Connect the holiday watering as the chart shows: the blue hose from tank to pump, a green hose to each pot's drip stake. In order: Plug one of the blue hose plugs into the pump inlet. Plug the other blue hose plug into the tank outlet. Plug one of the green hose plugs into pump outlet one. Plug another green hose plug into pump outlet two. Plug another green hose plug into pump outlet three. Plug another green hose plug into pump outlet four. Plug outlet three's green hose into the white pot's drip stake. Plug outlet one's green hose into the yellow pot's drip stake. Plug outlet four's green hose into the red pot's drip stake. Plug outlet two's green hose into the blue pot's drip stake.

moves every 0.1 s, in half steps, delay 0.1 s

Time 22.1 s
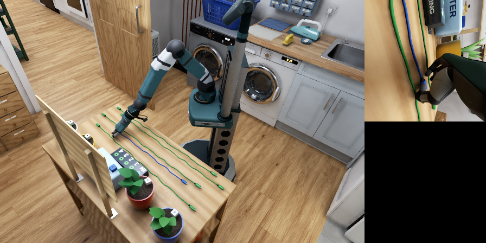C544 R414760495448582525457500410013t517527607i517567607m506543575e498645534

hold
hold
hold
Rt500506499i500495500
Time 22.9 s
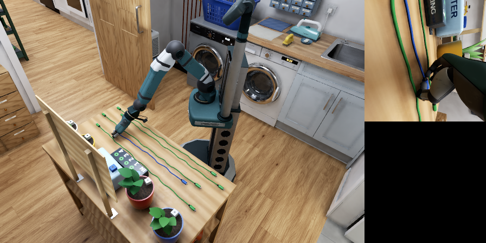C544 R414761495448582524458500409007t517532606i518563608m506543574e498645534

Ri501495500
Rt500498500i500499500
Rt500502498i500498498m500500499
Rt501506497i501495497m500500497
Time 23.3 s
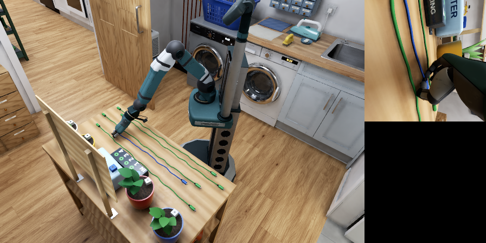C544 R414761495448582524458500409004t518532607i519559608m506543574e498645534

hold
Rt500502499i500498499m500500497
Rm500500497
Rm500500497
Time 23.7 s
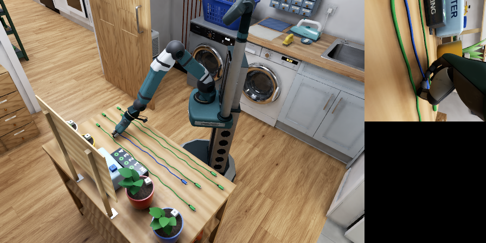C544 R414761495448582524457500409003t518533606i519559607m506544571e498645534

Rt500501499m500500497
Rt500503499i501496499m500500497
Rt500501499i500498499m500500499
Rt500500499i500500499m500500502
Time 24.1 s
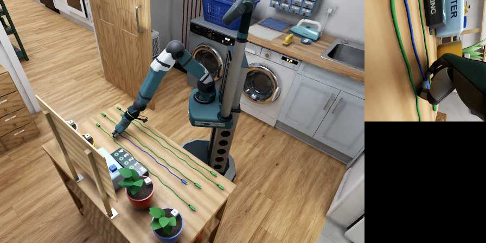C544 R414761495448582524458500409003t518533606i518559607m506544567e498645534

Rt500498501i500502500m500500502
Rt500495502i500504500
Rt500492501i499507500m500500502
Rt499492501m500500503
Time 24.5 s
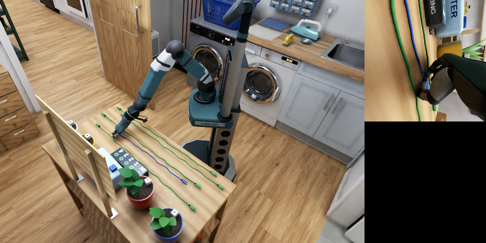C544 R414761495448582524458500409006t518532606i518561607m506544569e498645534

Rt499494501m500500504
Rt499496500i500502501m500500503
R500498500m500500502
Rt500499499
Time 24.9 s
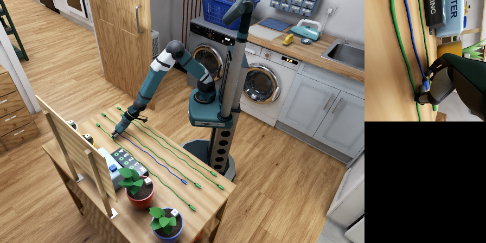C544 R414761495448582524457500409017t517523607i517567608m506543573e498645534

R500496500t500503499m500500501
hold
R499498502
R497500503
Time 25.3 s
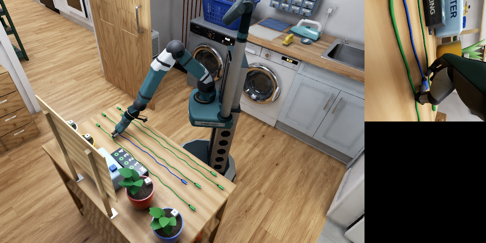C544 R414760495448582524458500409015t517525606i518568608m506543574e498645534

R497500503
R495500503500502500500
R497500503
R499502502
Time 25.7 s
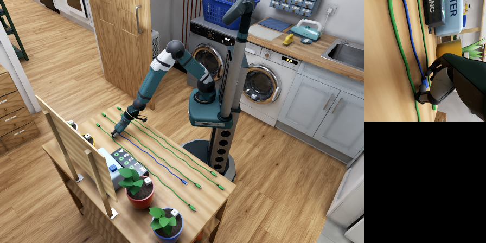C544 R413760495448582525457500410015t517526606i518568608m506543574e498645534

R499504502t500504501i500495500
hold
R500500500t501504500i501495500
Rt501503500i501495500
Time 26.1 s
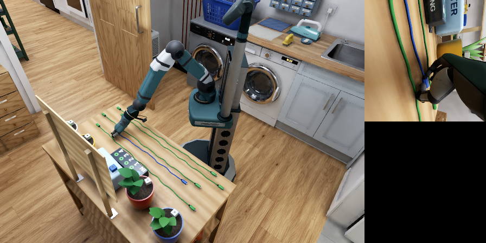C544 R413761496448582525457500410010t517529607i518564608m506543574e497645534

Ri501495500
Rt500502500i500495500
Rt500503500i500495500
Rt500500499i500498499
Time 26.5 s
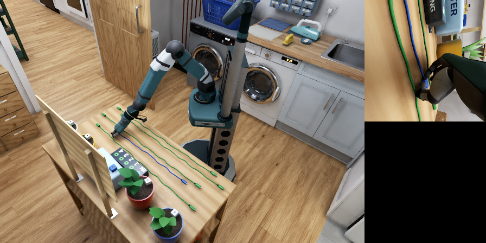C544 R413761496448582525457500410005t518531607i518559608m506543574e498645534

Rt500503497i501496497m500500498
Rt501507496i502493495m500500497
Rt501508496m500500497
R500500500t500504498i500496498m500500497
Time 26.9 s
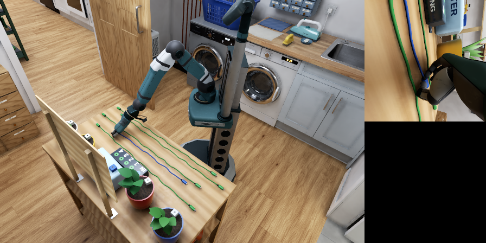C544 R413761496448582525457500410003t518532606i519558607m506543572e498645534

Rt500501499i500498499m500500497
Ri500497499m500500497
Rm500500497
R500496500m500500497
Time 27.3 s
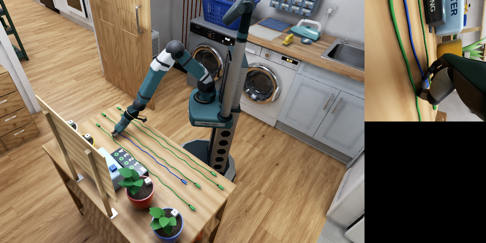C544 R413761496448582525457500410003t518532606i519558608m506543568e498645534

R503474497496504499500
R506448493490508497500m500500497
R510424486483512495500
R514416481475518493500
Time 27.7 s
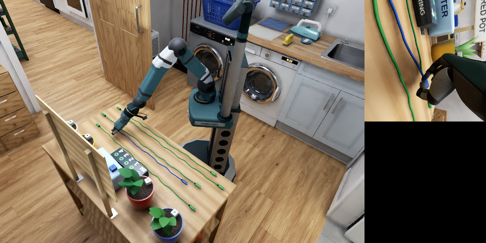C544 R414755495450583523454497411003t518532606i518558608m506544565e501642536

R515420477471520492500m500501499
R515428475471520492500
R515434475471520492500
R516438473469518491500
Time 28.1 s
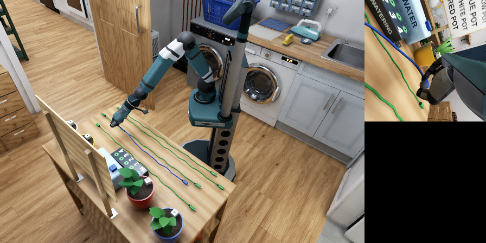C544 R417739490457589513442483420004t518532606i518558608m506544564e511636540

R520446468469518491500
R521456464468516489500
R524466461468516489500t500502498
R527472458468514489500t500503498i501496498
